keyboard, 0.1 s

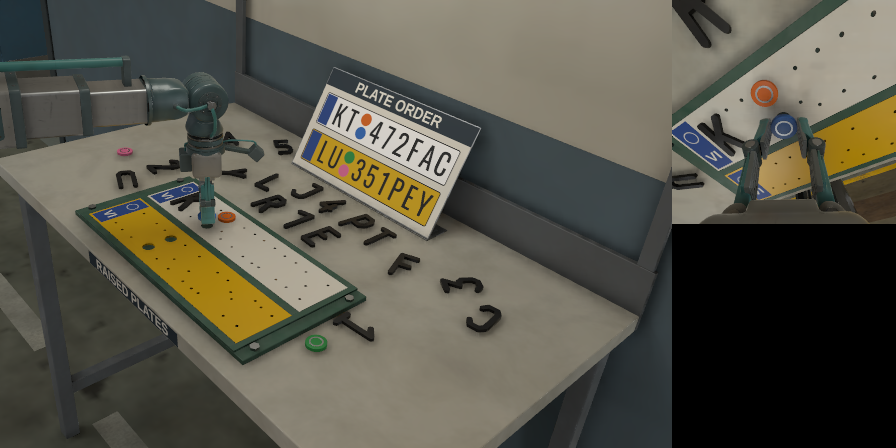R -196 673 1152, 0 100 0, 23 0 -97, 33. Camera 710, 4 51 86, 100 -7 0

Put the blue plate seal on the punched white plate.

> f4 x33
